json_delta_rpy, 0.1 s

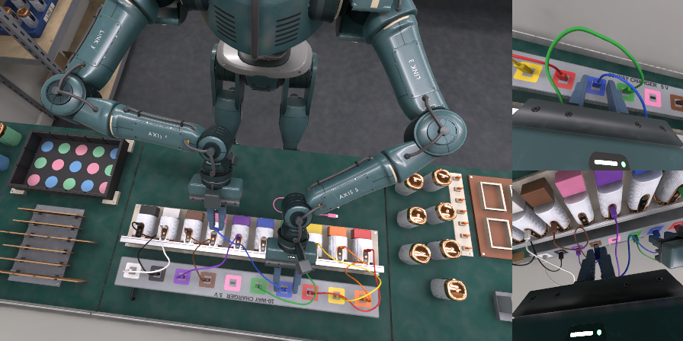R 513 -48 163, 65 2 -76, -1 100 1, 11. L 631 132 106, 74 2 -67, 2 -100 0, 34. Base. Camera 606 63 825, -34 -5 -94, -13 99 -1

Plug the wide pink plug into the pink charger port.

{"right": {"grip": 0.00}, "left": {"position": {"x": -16.4, "y": -0.9, "z": 16.2}, "rotation": {"roll": -0.1, "pitch": 0.4, "yaw": 0.0}}}
